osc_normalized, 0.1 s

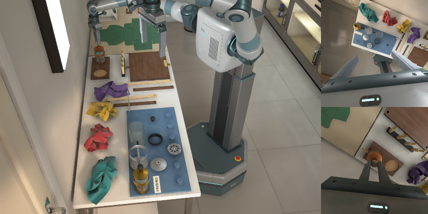R 467 -788 179, 0 0 -100, 2 100 0, 25. L 583 142 647, 0 0 -100, 0 -100 0, 128. Base. Camera 1216 1159 1377, -41 -62 -67, -83 56 -1

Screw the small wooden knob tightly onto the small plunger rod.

[0.000, 0.000, 0.000, -0.001, 0.001, -0.317, 0.76, 0.000, 0.000, 0.000, 0.000, 0.000, 0.000, -1.00, 0.000, 0.000, 0.000]
